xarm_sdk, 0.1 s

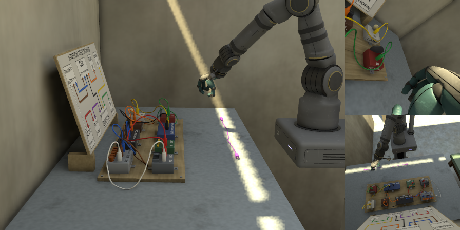R 414 -250 148, -4 -19 -98, 62 -77 13, 12, tips 14 22 91, 14 57 91, 5 36 62. Base. Camera 535 1271 470, 1 -97 -26, -100 -1 1
arm.set_servo_cartesian([414.2, -249.9, 147.7, 172.6, 8.7, 37.9])
arm.set_gripper_position(127)
arm.move_thumb(14.3, 21.8, 90.5)
arm.move_index(14.3, 56.7, 91.4)
arm.move_middle(5.5, 36.3, 62.0)
base.move(0.0, 0.0, 0.0)

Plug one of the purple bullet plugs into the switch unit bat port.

arm.set_servo_cartesian([393.5, -292.3, 139.0, 171.9, 16.0, 49.3])
arm.set_gripper_position(129)
arm.move_thumb(14.4, 21.9, 90.5)
arm.move_index(14.4, 56.7, 91.3)
arm.move_middle(5.5, 36.4, 61.6)
base.move(0.0, -0.1, 0.0)
